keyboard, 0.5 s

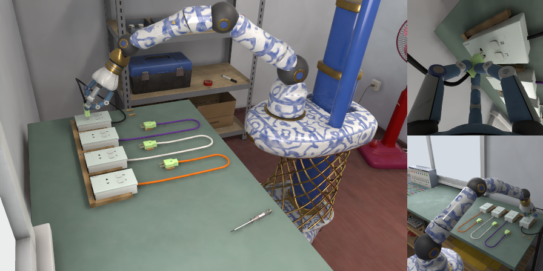R -369 596 1088, -55 80 -25, 71 28 -64, 10, tips 0 -16 146, 6 3 142, -14 9 147. Base. Camera 686, 3 54 84, 100 -5 0

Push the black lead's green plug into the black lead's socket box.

> a1 f2 w4 x10
